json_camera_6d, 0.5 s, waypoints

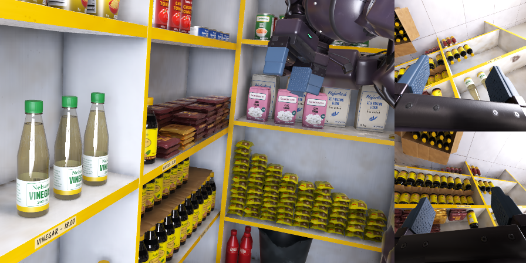R 305 -117 1189, -28 96 1, 15 5 -99, 94. L 175 -106 825, -26 96 -9, -60 -23 -76, 94. Camera 1012, 8 -98 -18
{"right": {"position": [0.305, -0.117, 1.189], "rotation": [0.948, 0.273, 0.161, 0.152, 0.052, -0.987], "gripper": 0.094}, "left": {"position": [0.175, -0.106, 0.825], "rotation": [0.753, 0.147, -0.642, -0.604, -0.235, -0.762], "gripper": 0.094}}

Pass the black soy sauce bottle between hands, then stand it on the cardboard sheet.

{"right": {"position": [0.225, -0.067, 1.178], "rotation": [0.646, 0.449, 0.617, 0.576, 0.243, -0.780], "gripper": 0.094}, "left": {"position": [0.107, -0.083, 0.876], "rotation": [0.439, -0.011, -0.899, -0.721, -0.602, -0.345], "gripper": 0.094}}
